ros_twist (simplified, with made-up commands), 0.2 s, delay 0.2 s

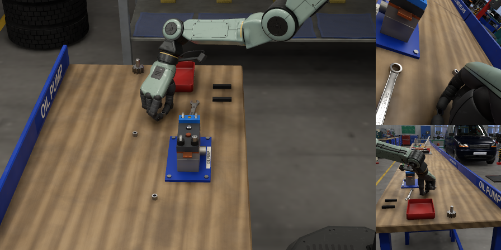R 651 -104 818, 0 0 -100, 50 87 0, 1, tips 23 41 129, 24 70 130, 8 53 82, -13 49 73. Base. Camera 471 1494 1859, 5 -83 -56, -100 -5 -2

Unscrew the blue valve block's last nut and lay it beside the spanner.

twist: {linear: {x: 0.000, y: 0.000, z: 0.000}, angular: {x: 0.00, y: 0.00, z: 0.00}}
gripper: {position: 0.006}
thumb: {thumb_x: -0.001, thumb_y: -0.018, thumb_z: 0.001}
index: {index_x: -0.003, index_y: 0.016, index_z: 0.000}
middle: {middle_x: 0.000, middle_y: 0.000, middle_z: 0.000}
ring: {ring_x: 0.000, ring_y: 0.000, ring_z: 0.000}
cmd_vel: {linear: {x: 0.000, y: 0.000}, angular: {z: 0.00}}
